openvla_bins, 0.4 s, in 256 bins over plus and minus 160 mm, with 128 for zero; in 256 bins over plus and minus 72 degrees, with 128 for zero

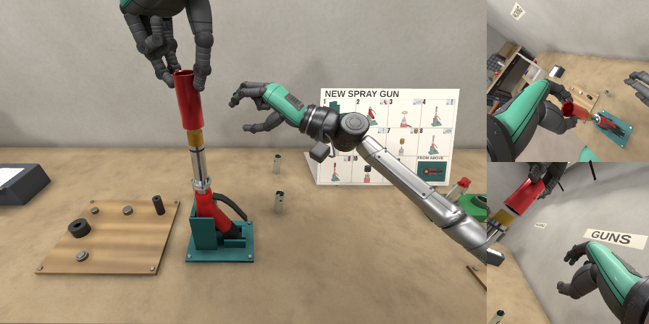R -3 -106 476, -76 15 63, -43 -85 -32, 45, tips 15 17 124, 23 77 125, 6 77 125, -10 40 66, -22 39 59. L -80 -117 295, 0 81 59, 86 30 -41, 28, tips 15 -24 124, 24 -68 125, 6 -68 125, -10 -42 58, -21 -41 52. Base. Head 0 22. Camera 1208, 0 -81 -59

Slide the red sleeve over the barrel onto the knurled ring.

128 128 128 128 128 128 121 128 128 128 128 128 128 128 128 128 128 128 128 128 128 128 128 135 131 128 130 126 36 128 128 128 128 128 128 128 128 128 128 128 128 128 128 128 128 128 128 128 128
